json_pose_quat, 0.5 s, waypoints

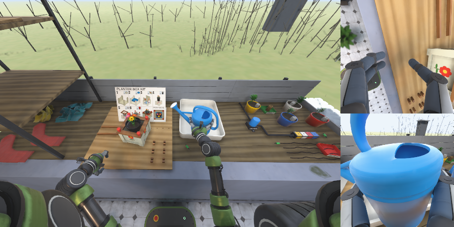R 618 -211 213, 94 -31 -15, -30 -95 11, 126, tips 0 -74 145, 12 72 146, -12 72 146. L 371 389 125, 37 18 -91, 90 -30 31, 50, tips 0 34 146, 12 -33 147, -12 -33 146. Base. Head 0 46. Camera 114 0 798, 70 0 -72, 0 -100 0
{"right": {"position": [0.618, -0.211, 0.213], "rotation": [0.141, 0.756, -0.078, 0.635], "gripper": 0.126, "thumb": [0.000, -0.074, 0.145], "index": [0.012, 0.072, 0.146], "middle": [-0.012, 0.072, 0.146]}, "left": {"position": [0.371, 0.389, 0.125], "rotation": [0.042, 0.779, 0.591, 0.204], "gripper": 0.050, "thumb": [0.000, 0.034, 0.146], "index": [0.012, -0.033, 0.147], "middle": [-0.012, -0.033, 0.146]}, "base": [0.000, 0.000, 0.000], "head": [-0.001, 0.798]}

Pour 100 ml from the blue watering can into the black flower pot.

{"right": {"position": [0.601, -0.090, 0.224], "rotation": [0.056, 0.768, 0.071, 0.634], "gripper": 0.114, "thumb": [0.000, -0.044, 0.152], "index": [0.012, 0.049, 0.153], "middle": [-0.012, 0.043, 0.152]}, "left": {"thumb": [0.000, 0.035, 0.146]}}
